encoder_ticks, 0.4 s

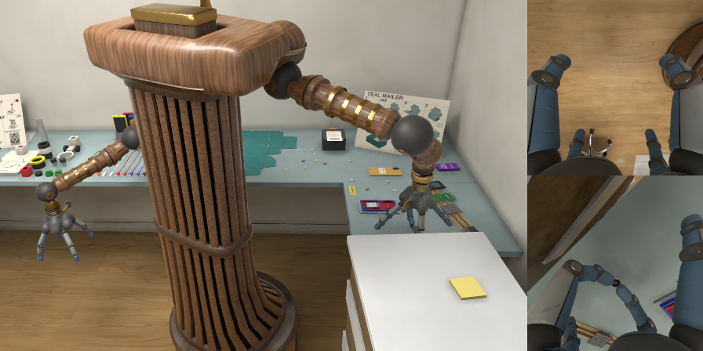R joints 103 85 -130 106 71 -54 -23, 338 -660 812, 0 0 -100, 83 56 0, 13, tips 0 -16 163, 137 0 165, 0 16 163, -138 0 164. L joints 88 35 85 75 -35 -80 -1, -335 621 662, 0 0 -100, 96 -27 0, 195, tips 0 110 179, 110 0 179, 0 -110 179, -110 0 179. Torso joints 438. Base. Camera -1053 -930 1866, 70 48 -52, 54 -84 -4
3219,3014,570,3249,2859,1435,1783,13,0,-16,163,137,0,165,0,16,163,-138,0,164,3051,2442,3020,2899,1650,1135,2032,195,0,110,179,110,0,179,0,-110,179,-110,0,179,438,0,0,2048

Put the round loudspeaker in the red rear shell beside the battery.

3091,3017,569,3295,2831,1424,1666,9,0,-15,162,137,0,165,0,14,162,-137,0,165,3050,2443,3020,2901,1650,1133,2032,195,0,110,179,110,0,179,0,-110,179,-110,0,179,436,0,0,2048
